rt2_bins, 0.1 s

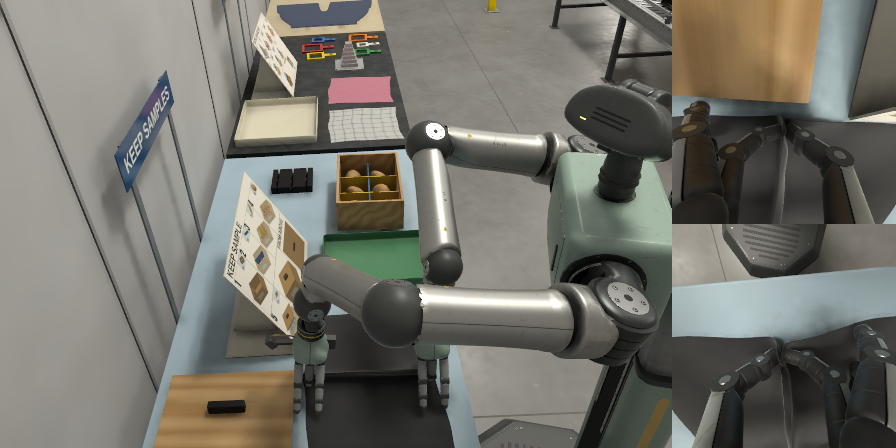R 355 110 27, 1 0 -100, -24 97 0, 0, tips 0 -12 143, 23 83 143, 0 5 143, -23 85 142. L 616 173 26, 11 2 -99, 24 -97 1, 0, tips 0 9 143, 23 -87 141, 0 -7 143, -23 -88 141. Base. Camera 314 917 1052, 22 -77 -60, -97 -24 -5

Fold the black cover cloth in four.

0 127 128 139 128 128 128 255 128 128 128 128 128 128 128 128 128 128 128 128 128 128 140 128 129 128 255 128 128 128 128 128 128 128 128 128 128 128 128 128 128 128
